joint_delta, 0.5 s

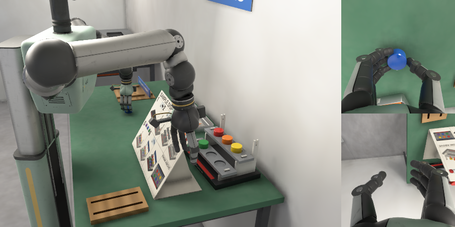R joints 139 61 -128 110 -81 19 27, 499 -367 1132, 13 4 -99, -31 95 0, 55, tips 0 -37 145, 23 35 147, 0 36 147, -23 35 146. L joints 83 118 -115 120 -60 -12 -7, 177 550 854, 0 0 -100, 8 100 0, 39, tips 0 27 144, 23 -19 145, 0 -30 147, -23 -22 145. Torso joints 785. Base. Camera 466 -1142 1617, -2 90 -43, 100 3 1

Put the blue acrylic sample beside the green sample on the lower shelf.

R500499500499500501500501t500499500i500500500m500499500r500500500 L496490588544417523570485t500489497i500500500m500515497r500503499 T499 B500500500
